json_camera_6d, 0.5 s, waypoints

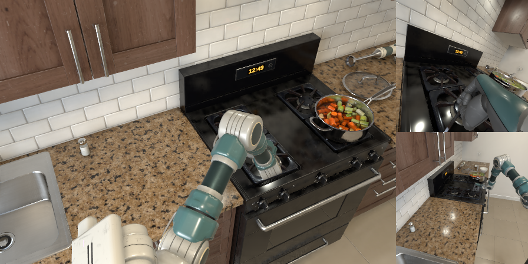R 228 81 1453, -19 30 94, 36 -87 35, 0, tips 21 44 81, 17 49 125, 6 44 74, -10 40 66, -22 39 60. Base. Camera 1166, 0 -72 -70
{"arm": {"position": [0.228, 0.081, 1.453], "rotation": [-0.914, -0.401, -0.055, 0.359, -0.866, 0.348], "gripper": 0.000, "thumb": [0.021, 0.044, 0.081], "index": [0.017, 0.049, 0.125], "middle": [0.006, 0.044, 0.074], "ring": [-0.010, 0.040, 0.066], "little": [-0.022, 0.039, 0.060]}, "base": [0.000, 0.000, 0.000]}

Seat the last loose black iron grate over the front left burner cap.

{"arm": {"position": [0.301, 0.104, 1.377], "rotation": [-0.726, -0.679, -0.110, 0.619, -0.715, 0.326], "gripper": 0.000, "thumb": [0.021, 0.045, 0.081], "index": [0.017, 0.048, 0.125], "middle": [0.006, 0.043, 0.075], "ring": [-0.010, 0.040, 0.067], "little": [-0.022, 0.039, 0.060]}, "base": [0.000, 0.000, 0.000]}
